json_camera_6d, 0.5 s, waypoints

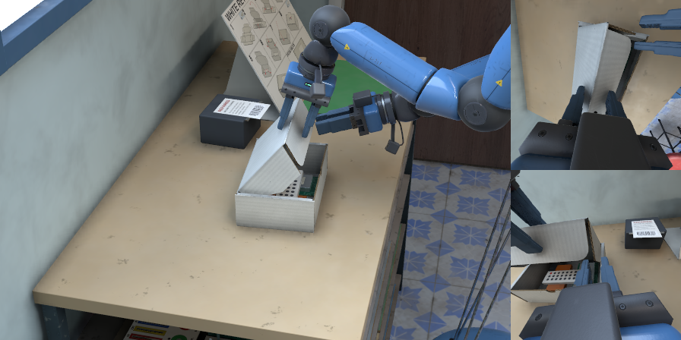R 141 -97 1799, -95 23 20, 5 -52 85, 20. L 77 -88 1690, -27 80 54, 95 32 1, 40. Base. Camera 976, -2 -86 -52
{"right": {"position": [0.141, -0.097, 1.799], "rotation": [-0.295, -0.825, -0.483, 0.055, -0.519, 0.853], "gripper": 0.020}, "left": {"position": [0.077, -0.088, 1.690], "rotation": [0.166, -0.515, 0.841, 0.949, 0.316, 0.006], "gripper": 0.040}, "base": [0.000, 0.000, 0.000]}

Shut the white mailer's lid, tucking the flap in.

{"right": {"position": [0.153, -0.130, 1.848], "rotation": [-0.297, -0.360, -0.884, -0.002, -0.926, 0.377], "gripper": 0.030}, "left": {"position": [0.089, -0.064, 1.701], "rotation": [0.187, -0.512, 0.838, 0.860, 0.498, 0.112], "gripper": 0.038}, "base": [0.000, 0.000, 0.000]}
